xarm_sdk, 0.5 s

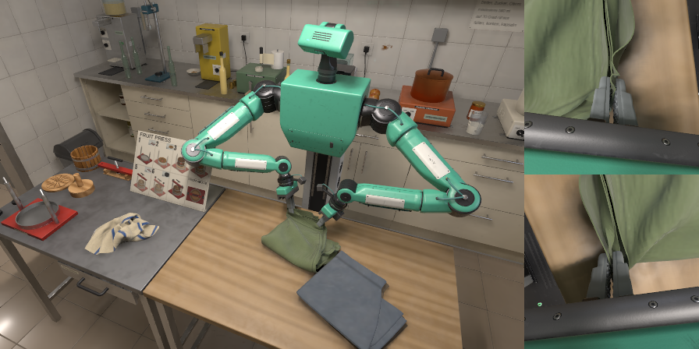R 294 -30 41, 22 34 -92, 97 -15 18, 5. L 320 108 41, 3 -39 -92, -93 32 -17, 6. Camera 1311 291 985, -74 -34 -58, -41 91 0
right.set_servo_cartesian([294.4, -30.2, 40.6, 168.7, -21.1, 85.6])
right.set_gripper_position(35)
left.set_servo_cartesian([320.2, 107.8, 40.5, -169.8, -20.5, -112.7])
left.set_gripper_position(43)

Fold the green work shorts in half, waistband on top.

right.set_servo_cartesian([292.7, -31.7, 36.7, 163.0, -20.3, 86.8])
right.set_gripper_position(34)
left.set_servo_cartesian([318.7, 109.7, 35.9, -163.8, -19.3, -113.8])
left.set_gripper_position(38)
